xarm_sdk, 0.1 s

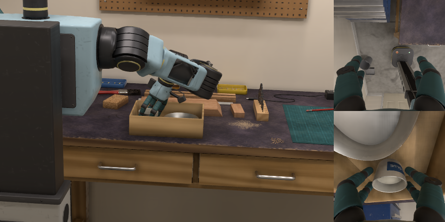R 555 -240 44, 10 39 -91, -97 25 0, 65, tips 19 -41 130, 19 40 131, -19 43 131, -19 -43 131. L 410 275 339, 0 0 -100, 0 -100 0, 112, tips 19 66 131, 19 -66 131, -19 -66 131, -19 66 131. Camera -1311 -427 646, 95 6 -30, 8 -100 3
right.set_servo_cartesian([555.1, -239.9, 43.8, 180.0, 24.0, -104.6])
right.set_gripper_position(497)
right.move_thumb(18.9, -41.0, 130.5)
right.move_index(18.6, 40.5, 131.0)
right.move_middle(-18.6, 43.2, 130.8)
right.move_ring(-18.6, -43.1, 131.1)
left.set_servo_cartesian([410.4, 275.1, 338.7, -180.0, 0.1, 0.0])
left.set_gripper_position(850)
left.move_thumb(18.5, 66.1, 131.0)
left.move_index(18.6, -66.1, 131.0)
left.move_middle(-18.6, -66.1, 131.0)
left.move_ring(-18.6, 66.1, 131.0)

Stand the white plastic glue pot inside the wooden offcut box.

right.set_servo_cartesian([555.0, -239.8, 44.0, 180.0, 24.0, -104.6])
right.set_gripper_position(532)
right.move_thumb(18.9, -42.5, 130.4)
right.move_index(18.6, 42.6, 131.0)
right.move_middle(-18.6, 42.8, 130.8)
right.move_ring(-18.6, -42.7, 131.1)
left.set_servo_cartesian([410.1, 275.2, 338.9, -180.0, 0.1, 0.0])
